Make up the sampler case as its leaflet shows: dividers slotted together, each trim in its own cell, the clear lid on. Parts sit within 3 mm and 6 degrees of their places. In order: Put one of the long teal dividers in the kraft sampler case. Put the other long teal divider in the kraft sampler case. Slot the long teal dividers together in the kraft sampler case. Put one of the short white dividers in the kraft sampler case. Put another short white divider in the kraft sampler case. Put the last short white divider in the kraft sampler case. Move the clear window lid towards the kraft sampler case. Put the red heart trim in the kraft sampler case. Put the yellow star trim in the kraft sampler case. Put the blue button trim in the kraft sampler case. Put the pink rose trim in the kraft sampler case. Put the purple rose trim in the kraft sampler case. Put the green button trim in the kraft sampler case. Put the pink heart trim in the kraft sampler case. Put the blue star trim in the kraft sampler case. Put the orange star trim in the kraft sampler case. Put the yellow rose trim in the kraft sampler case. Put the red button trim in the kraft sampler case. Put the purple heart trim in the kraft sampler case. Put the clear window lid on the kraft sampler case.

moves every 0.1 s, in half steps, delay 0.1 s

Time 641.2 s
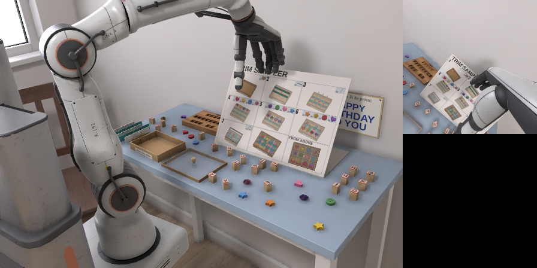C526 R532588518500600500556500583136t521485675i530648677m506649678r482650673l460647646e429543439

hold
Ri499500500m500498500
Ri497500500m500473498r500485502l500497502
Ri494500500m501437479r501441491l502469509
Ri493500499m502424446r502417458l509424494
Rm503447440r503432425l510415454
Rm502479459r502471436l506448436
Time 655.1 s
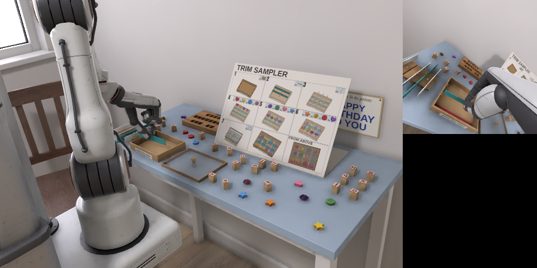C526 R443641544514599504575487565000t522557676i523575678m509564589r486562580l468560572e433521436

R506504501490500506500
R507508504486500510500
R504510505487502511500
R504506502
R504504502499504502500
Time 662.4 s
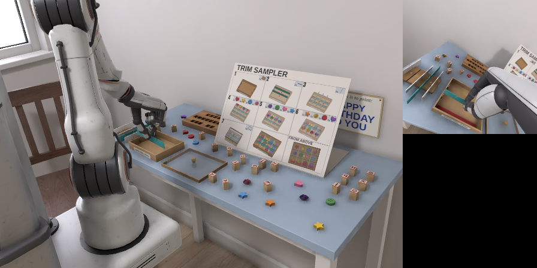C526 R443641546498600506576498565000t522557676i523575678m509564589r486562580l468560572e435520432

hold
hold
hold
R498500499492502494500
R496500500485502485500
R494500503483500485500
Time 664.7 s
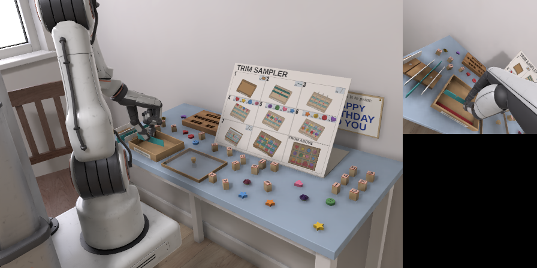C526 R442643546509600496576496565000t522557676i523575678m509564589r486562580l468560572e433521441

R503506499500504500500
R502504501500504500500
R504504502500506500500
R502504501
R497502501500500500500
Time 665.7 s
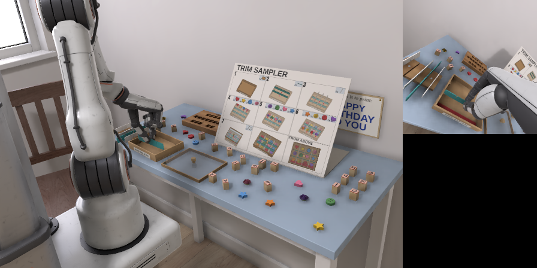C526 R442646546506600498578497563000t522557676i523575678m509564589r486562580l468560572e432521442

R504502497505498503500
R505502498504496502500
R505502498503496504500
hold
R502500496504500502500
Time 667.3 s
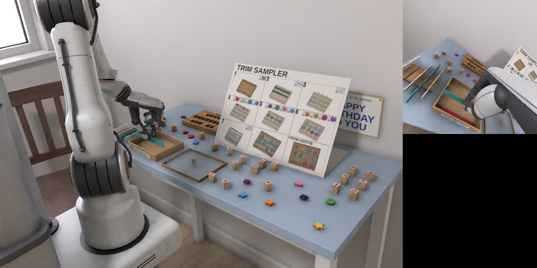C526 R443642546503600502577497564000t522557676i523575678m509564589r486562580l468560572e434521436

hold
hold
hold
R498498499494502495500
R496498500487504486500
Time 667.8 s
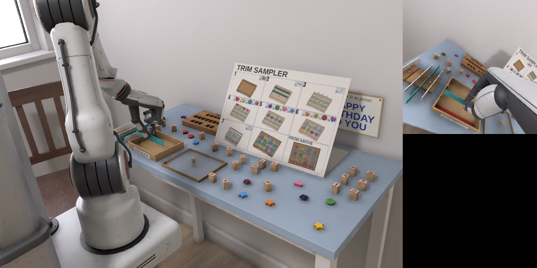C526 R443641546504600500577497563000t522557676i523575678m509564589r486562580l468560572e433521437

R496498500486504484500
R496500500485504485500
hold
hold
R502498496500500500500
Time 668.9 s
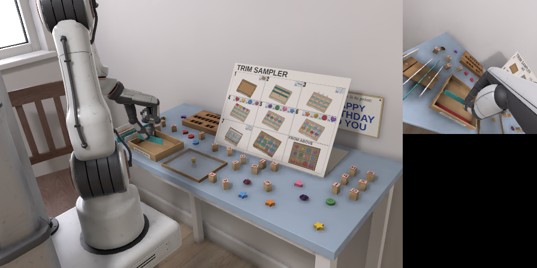C526 R442643546514599491578494562000t522557676i523575678m509564589r486562580l468560572e431522445

R503504499500504500500
R502504501500504500500
R502506501500504500500
R504506500500506500500
R502504501
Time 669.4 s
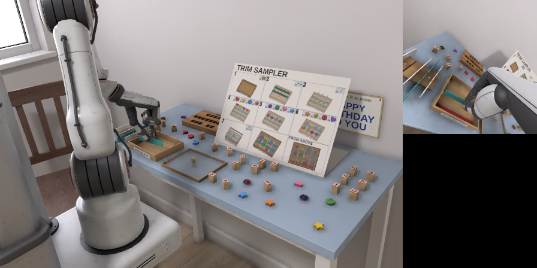C526 R442645546514599491580494559000t522557676i523575678m509564589r486562580l468560572e430522448

R497502501502498501500
R496500500504496502500
R499500497504498505500
R502502496504500505500
R503502495504500505500
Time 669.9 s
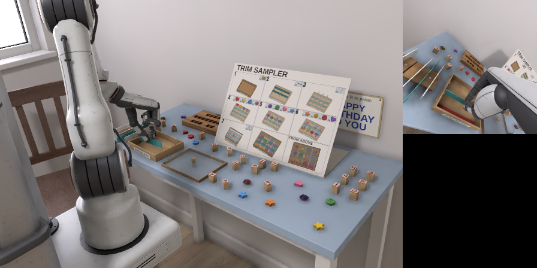C526 R442645547512599493580495559000t522557676i523575678m509564589r486562580l468560572e431522446

R502502496504498505500
R504502497505498503500
R505502498504498502500
R504500500503496504500
R503500499503498504500
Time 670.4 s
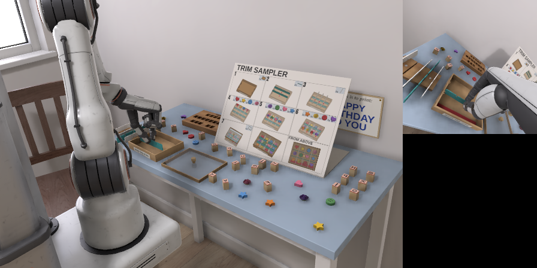C526 R442646547509600497579495560000t522557676i523575678m509564589r486562580l468560572e432522444

R500500496502502501500
hold
hold
hold
R501494498
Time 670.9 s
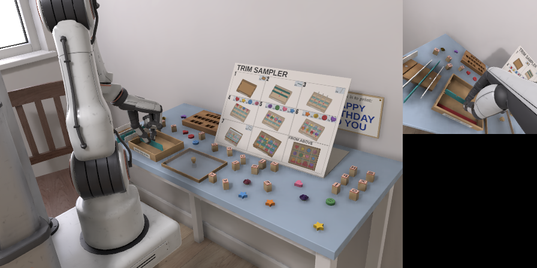C526 R442647546508600498580495560000t522557676i523575678m509564589r486562580l468560572e432522444

R501488498
R501482498
R501480498
R501484498
R500488500
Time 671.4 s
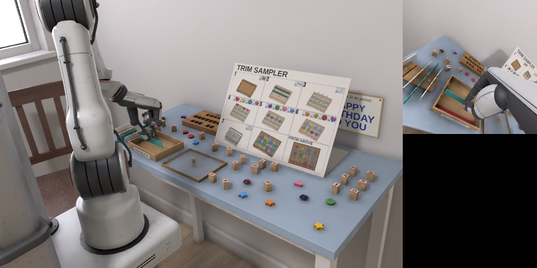C526 R442643546508600498580495560000t522557676i523575678m509564589r486562580l468560572e432521441

R500492500
hold
hold
hold
R501500498495500497500
R499504497484500487500
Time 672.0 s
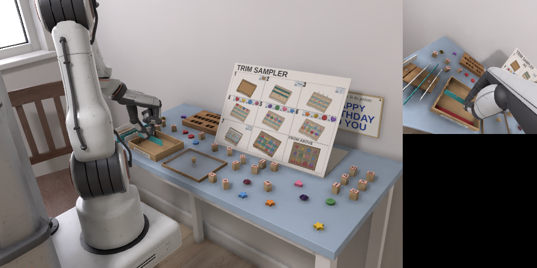C526 R442642546508600497580495560000t522557676i523575678m509564589r486562580l468560572e432521442

R496506498481500485500
R498506499489502492500
R503504499496504498500
R504504500500504500500
R504506502500504500500
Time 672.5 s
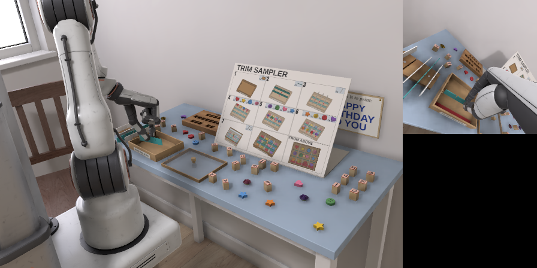C526 R442643546515598487581495559000t522557676i523575678m509564589r486562580l468560572e430523449

R504506502500504500500
R500504500
R497502501502500501500
R496500500504498502500
R499502497505498503500
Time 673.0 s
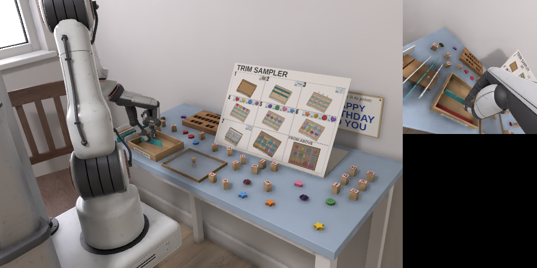C526 R442645547515598487582495558000t522557676i523575678m509564589r486562580l468560572e430523450

R502502496504500505500
R503502495504500505500
R504502497504498505500
R504502497504498505500
R504502497503496504500
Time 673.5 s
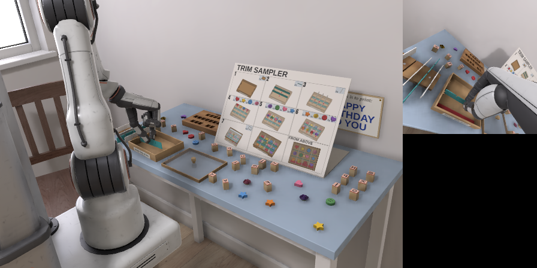C526 R442646547511599492581496559000t522557676i523575678m509564589r486562580l468560572e431522447

R504502497504496502500
R503500499504498502500
R501500498504502502500
hold
hold
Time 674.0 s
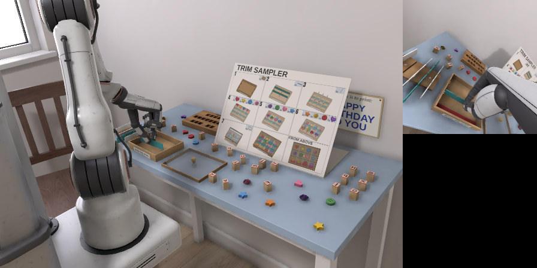C526 R442647547509599494580496559000t522557676i523575678m509564589r486562580l468560572e431522446

hold
R501500498
R501506498
R502510496
R502510496
R501498498
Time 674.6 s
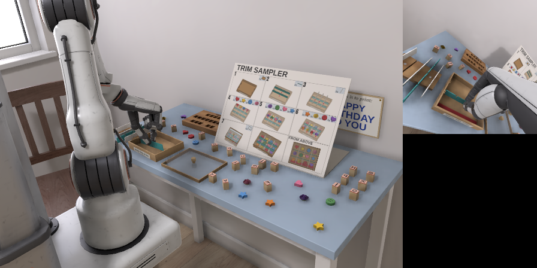C526 R442648546510599494580496559000t522557676i523575678m509564589r486562580l468560572e431522447

R501498498
hold
hold
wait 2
Rt500508497
Rt500504499i501496499
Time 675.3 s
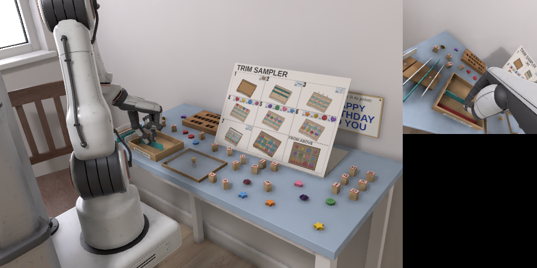C526 R442648546509599494580496559000t522557676i523575678m509564589r486562580l468560572e431522447

Rt501500500i500501500
Rt500499500
R502496496t500499500i499502500
R501474498t500498500i500502500
R501452498t500497500i499503500
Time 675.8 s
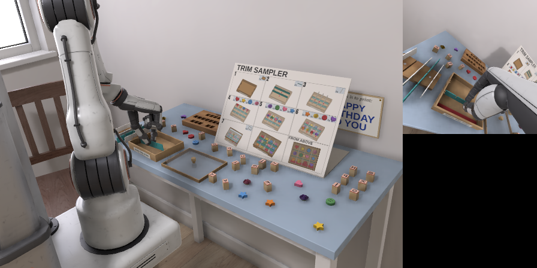C526 R443646546510599494581496559000t522555676i523578678m509564589r486562580l468560572e431522445

R497460496499496497500t500497500
R496484491499492493500i499504500m500497504r500497504l501498504
R495498493m500499505r500498504l500499505
R500502496501498498500t500499500m500499510r500497509l502496506
R501506498i500501500m500501507r500499506l501498507
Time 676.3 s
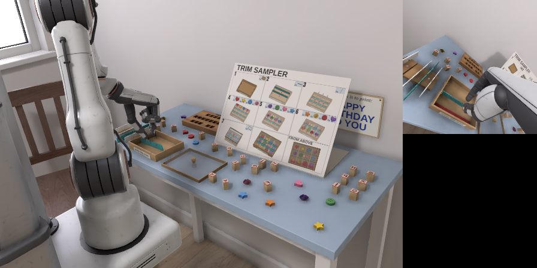C526 R442641545513599495578493562000t522552676i522582678m509562595r486559585l469558577e432521441

R501512498m500500504l500500504
R501514498m499500503r500500503l500500504
R501514498m499500503r500500503
R501512498m500500503r500500503l501499503
R501512498m500500503r500500502
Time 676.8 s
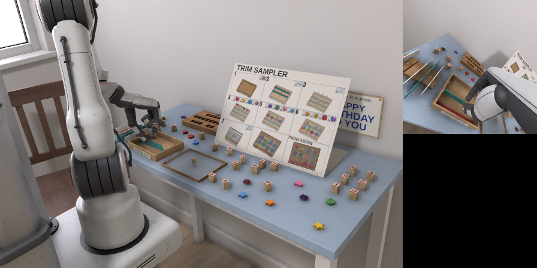C526 R442645545513599495578493562000t522552676i523582678m509563602r486558592l469556584e431522444

Rr500499502
Rm500499502
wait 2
Rt500501501i500497500
Rt500503500i501495500
Rt500504500i501495500
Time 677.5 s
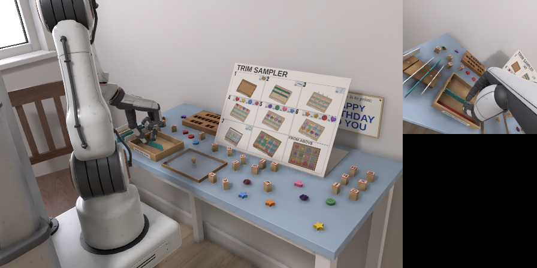C526 R442646545513599495578493562000t522552677i523580678m509562605r486557594l470556585e431522444

Rt500505500i501495500
Ri500496500
Rt500504500
Rt500503499i500496499
Rt500507497i501491497m500500497r500500497l501500497
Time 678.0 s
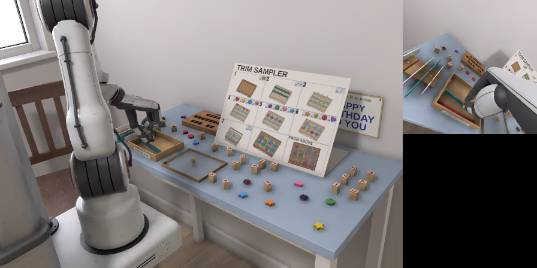C526 R442646545513599495578493562000t522557677i523575679m509562605r486557594l470556585e431522444

Rt500504498i501494498m500499495r500500496l501500496
Rt500504499r500500496
Rm500500496r500501496l500501497
Ri501496499m500501497l500501497
Rm500501497r499501497
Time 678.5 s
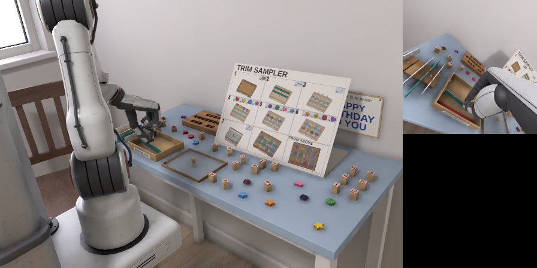C526 R442646545513599495578493562000t521557677i524574678m509561599r486558587l470557579e431522444

Rt500504499
hold
R501496498i500496499r500501500
R501494498
R501490498
R503488499t500503499i501497499m500500501
R503486499i501498499m500500502r500500501l501500501
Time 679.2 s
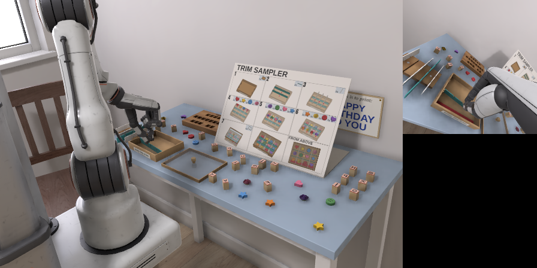C526 R442644545513599495578493562000t521556677i523574679m509562597r486558586l469557578e431521443

R501486498r500500502l501500502
R501488498t500503499i500502500m500500503r500499503l501499503
R500490500m500500504r500499504l500499503
hold
Rm500500503r500500502l500500502
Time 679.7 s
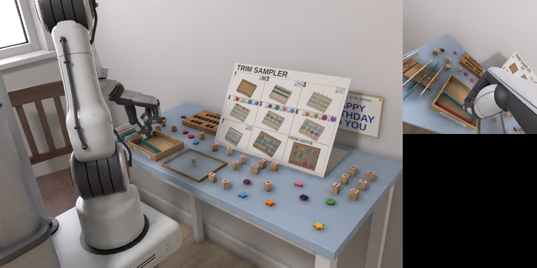C526 R442641545513599495578493562000t521554677i524572678m509562602r486557590l470556582e432521442

Rl501500501
Rr500500501l501500501
hold
Ri500503501
Rt500503499i500504501
Rt500500499i499506501r500500501
Rt500496499i498513502m500500501l500500501
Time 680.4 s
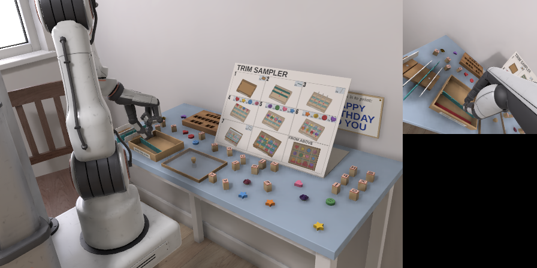C526 R442641545513599495578493562000t521555677i525573678m509562604r486557592l470556583e432521442

Rt500494499i498516502m500500502r500500501
Ri498515502r500500501
Rt500498500i499510500
Ri499507500
Ri499502498
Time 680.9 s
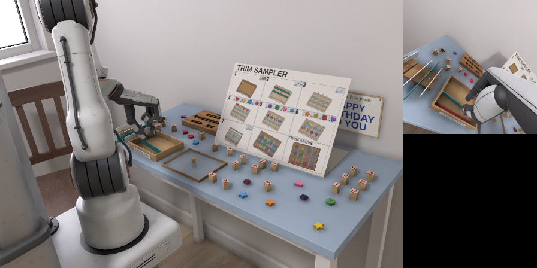C526 R442641545513599495578493562003t521549676i523585681m509562606r486557594l470556584e432521442

R501502498503500504500i500497498
R505516498517500515500t500501500
R506528497528502524500
R505526496520502517500
R501520498
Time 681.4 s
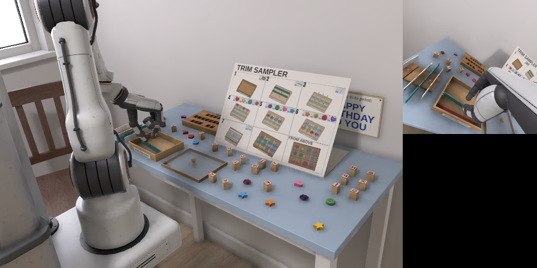C526 R442646546501600508579494561001t521550676i523583678m509562606r486557594l470556584e433521437

R501516498
R501512498
R501504498
hold
hold
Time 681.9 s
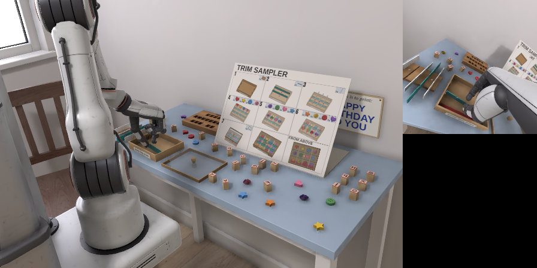C526 R442649546501600508579494561001t521550676i523583678m509562606r486557594l470556584e433521439

hold
R501500498t500498501
Rt500503500i500496500
Rt500504500
Rt500505500i500495500
Rt500504500i501495500
Rt500504500i501495500
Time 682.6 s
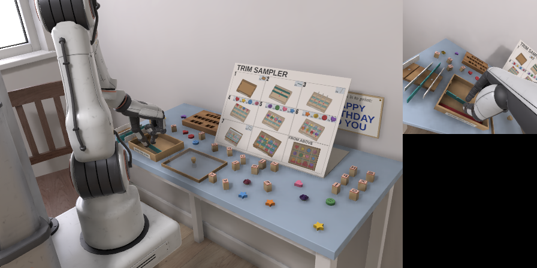C526 R442649546501600508579494561000t521554676i523578679m509562606r486557594l470556584e433521439

Rt500504500
Rt500504500
Rt500501499i500497499m500500499
Rt500504498i501492497m500500497r500500498l501500498
Rm500499495r500500496l501500496
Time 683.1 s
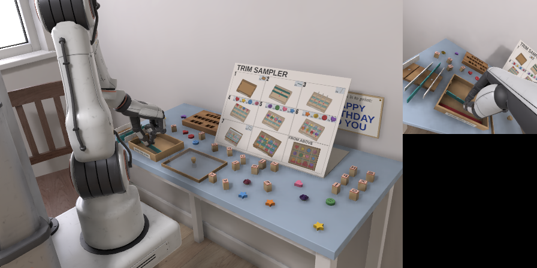C526 R442649546501600508579494561000t521556676i523574678m509562605r486557593l470556584e433521439

Rt501506498i501494498m500500495r500500496
Rm500500495r500500496l500500496
Rm500500496r500501496l500501497
Rm500501496
R501498498
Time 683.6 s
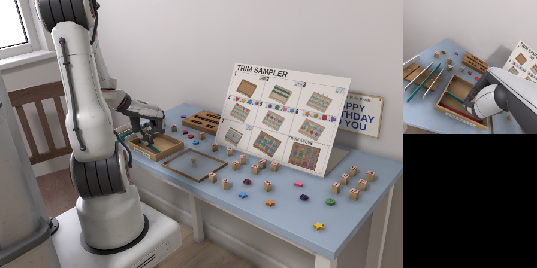C526 R442649546501600508579494561000t522558676i524573678m509562597r486558587l470557578e433521439

R501494498r499501498l500501499
R501490498
R501486498
R501480498i501494498m500500499l501500499
R501476498t500506499i501493498m500500498r500501498l501500498
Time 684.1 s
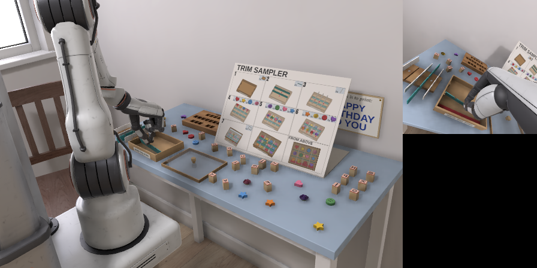C526 R442646546501600508579494561000t521558676i524573678m509563595r486559585l469558577e434521437

R501476498t501507498i502492497m500500497r500501497l501501498
R503480499t501509498i502491497m500501496r500501497l500501497
R503486499t501509497i501490497r500501497
R500492500i501490497m500501497r500501497l500501498
Rt500502499i500496498r500502498
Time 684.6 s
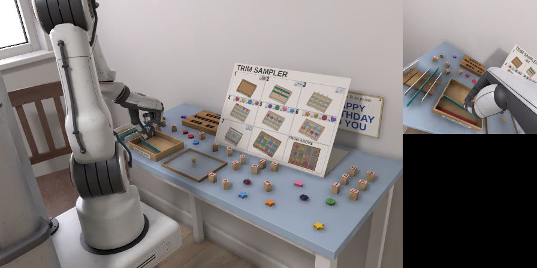C526 R442642546501600508579494561000t521557676i523573678m509564590r486560581l469559573e434520434

R501498498t501502499i501497499m500499501r500500501l501499501
Rm500499504r500499503l501498503
Rm500499505r500499504l501498504
Rm500499504r500499503
Rt500502499i500498499m500499503r500499503l501500502
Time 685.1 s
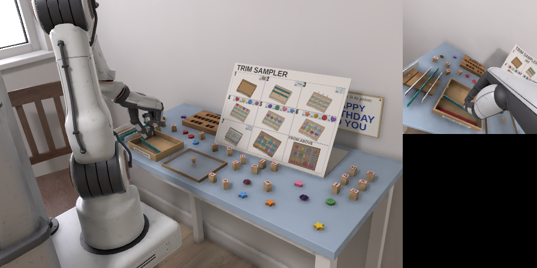C526 R442642546501600508579494561000t521556676i524574678m509562595r486559584l469557576e434520434

Rt500498500i499503500m500499505r500499503l500499502
Rt500495500i499508500m500500508r499500505l500499502
Rt500494500i499509500m500500504r499500505l500499502
Rm500500503r500501504l501500502
Rm500500503r500500503l501500502
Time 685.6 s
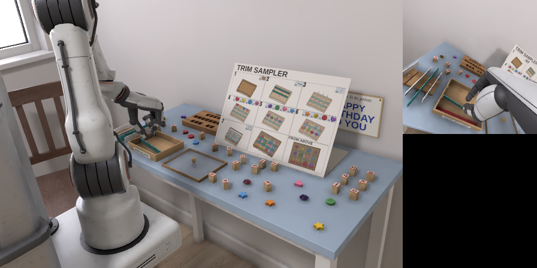C526 R442642546501600508579494561000t521550676i523582678m509562602r486559591l469556580e434520434

R503508499501500503500l501500502
R504524497503500504500m500500502r500499502l500500502
R505530496503502504500l500500503
R503526495t501500501r500499501
R502518496
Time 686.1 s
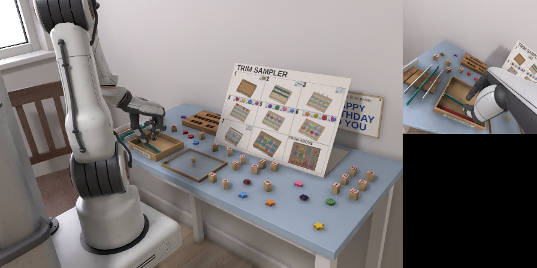C526 R442647546499600509580495560002t521550676i523584678m509562605r486558593l469556584e434521437

R501514498
R501508498t500501500
hold
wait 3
Rt500505500i500496500
hold
